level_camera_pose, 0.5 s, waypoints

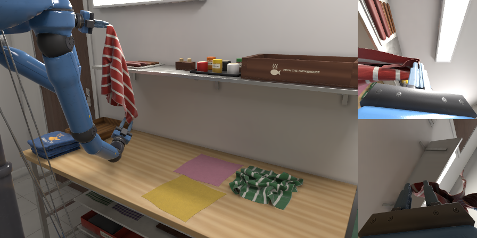R -291 493 1515, 21 -49 84, -86 -51 -9, 33. L -359 -19 1490, 75 13 65, 24 -97 -9, 3. Base. Camera 724, -1 30 95, 100 2 0
R427623629521451584414449491033 L410495622575513565524403491003 B500500500

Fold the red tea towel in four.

R427623629521451584414449492010 L410495622575512565524403491000
